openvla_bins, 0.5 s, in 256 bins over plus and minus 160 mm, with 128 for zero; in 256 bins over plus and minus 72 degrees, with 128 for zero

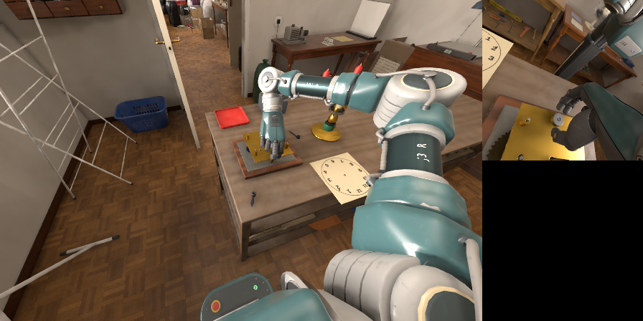R 117 -36 573, 1 64 77, 2 77 -64, 33, tips 15 23 124, 24 71 126, 6 71 125, -10 40 66, -21 39 60. Base. Head -20 50. Camera 1353, 0 -64 -77

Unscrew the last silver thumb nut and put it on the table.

127 130 129 129 194 208 83 128 129 128 128 126 128 128 126 128 128 128 128 128 128 128 128 128 128 128 128
